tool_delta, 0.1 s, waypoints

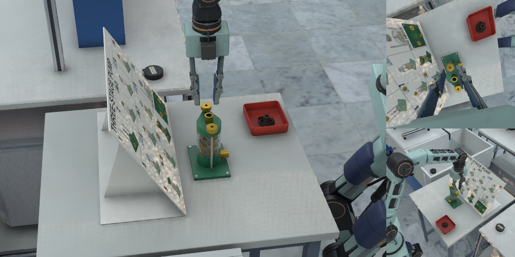R 27 879 1238, 1 100 0, 100 -1 7, 32. Base. Camera 1059, 0 62 78, 100 0 0

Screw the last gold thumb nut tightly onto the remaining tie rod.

R460503479500500430499 B500500500
